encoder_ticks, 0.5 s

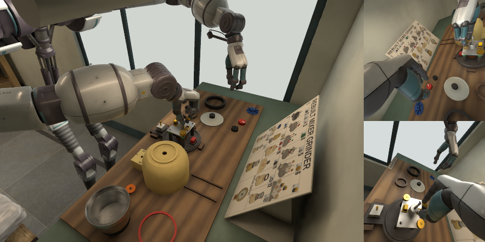R joints 94 34 -86 94 89 -48 -15, 720 45 144, 1 6 -100, 33 94 6, 10, tips 21 35 153, 24 78 155, 9 55 85. L joints 115 55 -108 85 108 -44 -21, 808 307 196, -1 1 -100, -72 70 1, 27, tips 21 -34 153, 34 -81 155, 9 -82 154. Torso joints 518. Base. Camera 1026 -508 629, -40 67 -62, 87 50 -2
3122,2433,1069,3118,3057,1500,1882,10,21,35,153,24,78,155,9,55,85,3351,2669,823,3017,3271,1550,1809,27,21,-34,153,34,-81,155,9,-82,154,518,0,0,2048

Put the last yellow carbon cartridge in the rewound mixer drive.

3153,2507,1075,3195,3056,1471,1918,0,22,41,152,24,72,154,9,55,84,3351,2668,823,3017,3271,1550,1810,27,21,-34,154,34,-82,154,9,-82,154,518,0,0,2048
